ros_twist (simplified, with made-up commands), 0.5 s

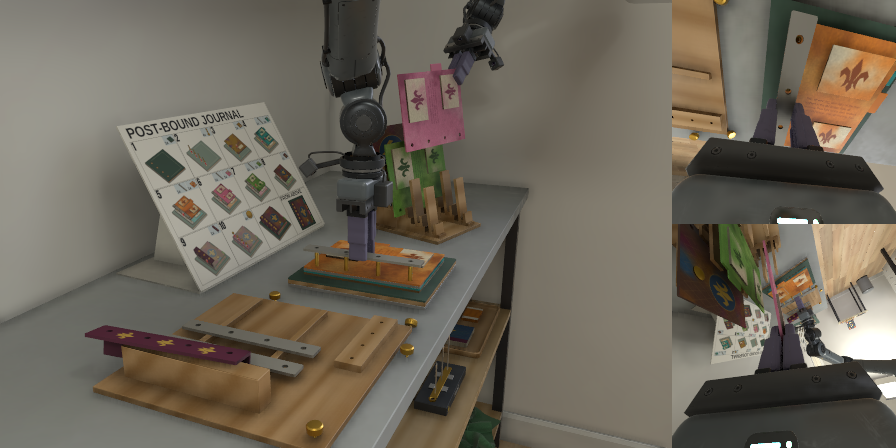R 398 -325 1137, 11 76 -64, -93 31 21, 7. L 427 136 892, -1 1 -100, 0 -100 -1, 23. Base. Camera 87 997 1220, 39 -87 -29, -91 -41 -1

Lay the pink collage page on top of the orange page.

right_twist: {linear: {x: 0.000, y: 0.000, z: 0.000}, angular: {x: 0.00, y: 0.00, z: 0.00}}
right_gripper: {position: 0.000}
left_twist: {linear: {x: 0.001, y: 0.000, z: -0.009}, angular: {x: 0.00, y: 0.00, z: 0.01}}
left_gripper: {position: 0.014}
cmd_vel: {linear: {x: 0.000, y: 0.000}, angular: {z: 0.000}}
